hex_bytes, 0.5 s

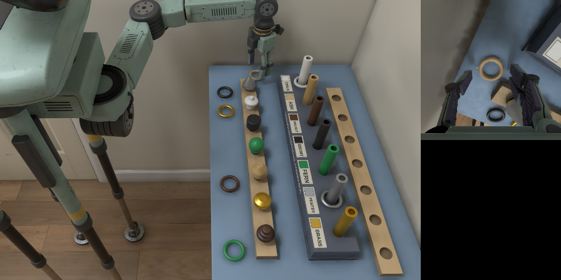R 169 855 1015, 0 100 0, 51 0 -86, 70. Base. Camera 901, 0 78 62, 100 0 0

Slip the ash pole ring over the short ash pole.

80A80387C7F37F27E66A3800800800
